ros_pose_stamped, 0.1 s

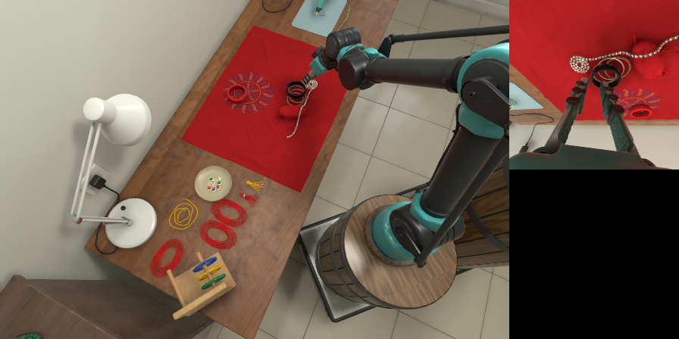R 265 -654 92, 12 -34 -93, 94 34 -1, 24. Camera 660 -45 967, -9 -36 -93, -94 33 -3
pose: {position: {x: 0.2650, y: -0.6542, z: 0.0919}, orientation: {x: 0.564, y: 0.805, z: -0.109, w: 0.148}}
gripper: {position: 0.0241}

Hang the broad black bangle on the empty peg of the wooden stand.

pose: {position: {x: 0.2660, y: -0.6685, z: 0.0639}, orientation: {x: 0.562, y: 0.810, z: -0.098, w: 0.133}}
